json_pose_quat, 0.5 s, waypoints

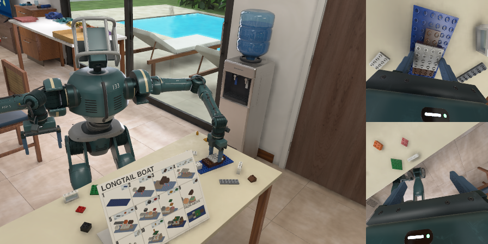R 331 -301 269, 0 1 -100, 0 -100 -1, 110. L 365 514 41, 0 1 -100, 99 10 0, 63. Base. Camera 1513 -333 967, -78 43 -46, 46 89 6
{"right": {"position": [0.331, -0.301, 0.269], "rotation": [0.003, -1.000, -0.001, -0.002], "gripper": 0.110}, "left": {"position": [0.365, 0.514, 0.041], "rotation": [0.001, -0.670, -0.743, -0.003], "gripper": 0.063}, "base": [0.000, 0.000, 0.000]}

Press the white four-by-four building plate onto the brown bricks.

{"right": {"position": [0.332, -0.300, 0.268], "rotation": [0.003, -1.000, -0.001, -0.001]}, "left": {"position": [0.365, 0.514, 0.029], "rotation": [0.002, -0.670, -0.743, -0.002], "gripper": 0.044}}
